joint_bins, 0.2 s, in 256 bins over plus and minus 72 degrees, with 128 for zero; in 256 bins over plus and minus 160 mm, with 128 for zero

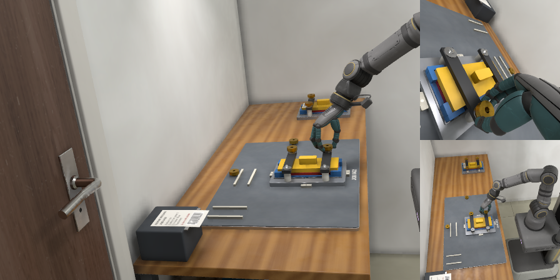R joints -4 -8 -30 132 40 37 -77, 396 -74 834, -2 0 -100, 93 38 -2, 22, tips 12 22 105, 20 56 106, 6 58 106. Torso joints 389. Base. Camera 285 1287 1338, 30 -90 -31, -95 -27 -14

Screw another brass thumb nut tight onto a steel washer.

150 123 159 133 96 115 191 23 128 128 128 128 128 128 128 127 127 128 128 128 128
